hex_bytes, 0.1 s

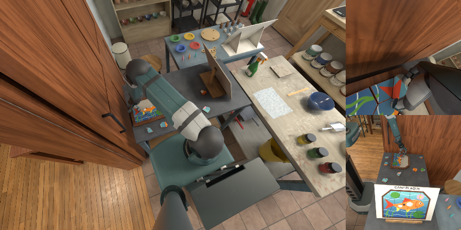R -284 931 501, 18 98 -12, -73 21 65, 37, tips 15 11 124, 15 82 126, 6 43 74. Base. Camera 966, 0 90 43, 100 0 0

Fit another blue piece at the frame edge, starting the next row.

7E57987A27EC7E57E988A80080080080080E800800800800800800800
